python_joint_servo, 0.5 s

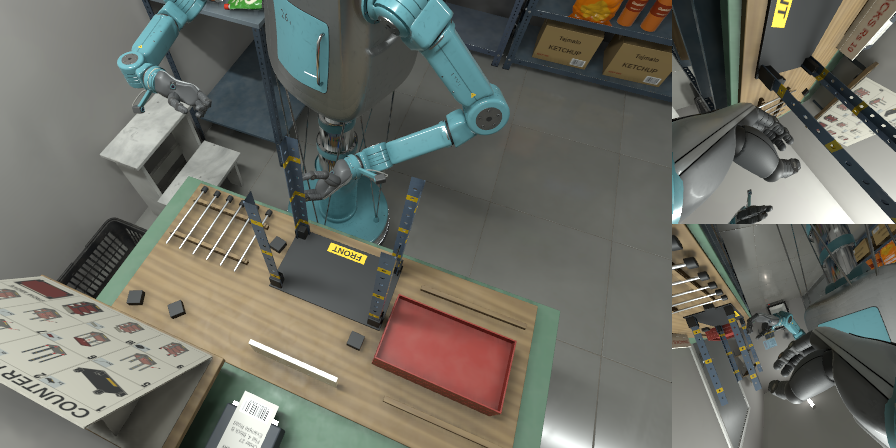R joints 39 37 -48 85 -41 73 -29, 425 -50 1095, 29 92 27, -84 38 -38, 16, tips 16 31 124, 24 62 125, 7 62 125. L joints -29 43 -27 113 -121 -34 -38, 338 234 1000, 75 -25 61, -59 18 79, 23, tips 15 -28 124, 24 -66 125, 6 -66 125. Torso joints 417. Base. Camera 668 713 1785, -34 -37 -86, -73 69 -1
right.servo_j([0.681, 0.639, -0.840, 1.485, -0.713, 1.271, -0.503])
right.gripper.move(0.016)
right.move_thumb(0.016, 0.031, 0.124)
right.move_index(0.024, 0.062, 0.125)
right.move_middle(0.007, 0.062, 0.125)
left.servo_j([-0.511, 0.742, -0.477, 1.980, -2.113, -0.588, -0.666])
left.gripper.move(0.023)
left.move_thumb(0.015, -0.028, 0.124)
left.move_index(0.024, -0.066, 0.125)
left.move_middle(0.006, -0.066, 0.125)
torso.move(0.417)
base.move(0.000, 0.000, 0.000)

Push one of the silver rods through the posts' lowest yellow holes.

right.gripper.move(0.017)
right.move_index(0.024, 0.061, 0.125)
left.servo_j([-0.409, 0.694, -0.563, 1.985, -1.990, -0.517, -0.444])
left.move_thumb(0.016, -0.028, 0.124)
left.move_index(0.024, -0.065, 0.125)
left.move_middle(0.007, -0.066, 0.126)
